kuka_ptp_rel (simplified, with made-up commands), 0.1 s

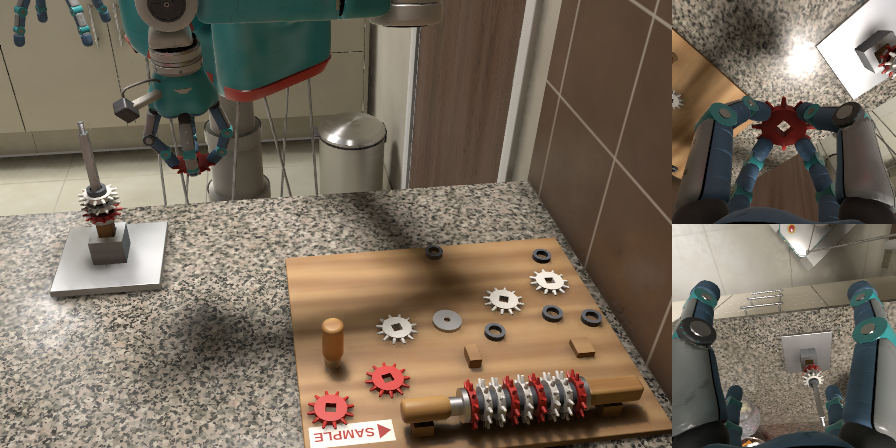R joints 100 13 -52 86 96 -110 5, 350 60 1178, 0 0 -100, 0 100 0, 126, tips 0 -73 123, 72 0 123, 0 72 123, -72 0 123. L joints 71 96 -59 111 -75 93 -1, 382 437 1110, -2 0 -100, 82 -57 -2, 35, tips 0 24 123, 24 0 122, 0 -24 123, -24 0 122. Torso joints 501. Base. Camera 800 1115 1568, -57 -57 -59, -70 71 0

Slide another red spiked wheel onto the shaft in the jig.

R: PTP_REL {A1 -0.04, A2 0.06, A3 0.01, A4 0.06, A5 0.01, A6 0.00, A7 -0.01}
L: PTP_REL {A1 2.29, A2 -4.26, A3 0.44, A4 -1.60, A5 -0.43, A6 2.38, A7 2.54}
L: GRIP(19.8)
